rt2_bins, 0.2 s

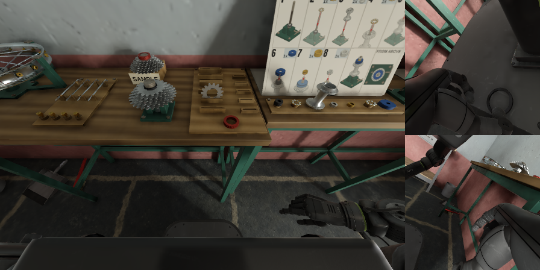R 181 -266 670, 0 42 -91, 34 85 40, 36, tips 13 6 104, 13 73 105, 5 37 63, -8 34 56, -18 33 50. L -28 211 273, 0 0 -100, -82 58 0, 20, tips 42 -8 87, 19 -46 84, 5 -37 62, -8 -34 55, -18 -33 50. Base. Head 0 52. Camera 125 0 1136, 62 0 -79, 0 -100 0

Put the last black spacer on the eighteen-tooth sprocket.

0 128 128 128 128 128 128 140 128 128 128 128 128 128 128 128 128 128 128 128 128 128 128 128 128 127 131 132 128 196 131 128 127 127 130 126 128 128 128 128 128 128 128 128 128 128 128 128 128 128
